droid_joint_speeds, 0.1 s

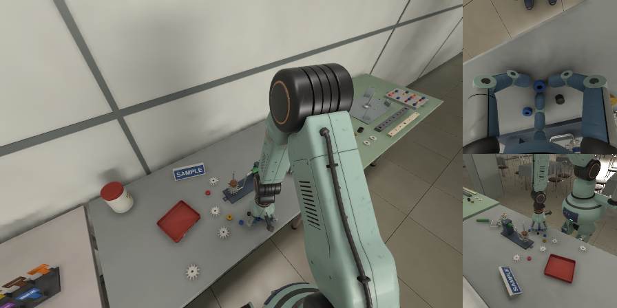R joints 7 37 131 7 5 -67, 328 -44 -1, -1 0 -100, 61 79 -1, 32, tips 0 -24 133, 21 12 133, -21 12 133. Torso joints 291. Base. Camera 47 182 755, 65 -24 -73, -35 -94 0

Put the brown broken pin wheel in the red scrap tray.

[0.00, -0.09, 0.03, -0.06, 0.06, 0.06, 0.78, 0.000, 0.000, 0.000, 0.000, 0.000, 0.000, 0.000, 0.000, 0.000, 0.000, 0.000, 0.000, 0.00]
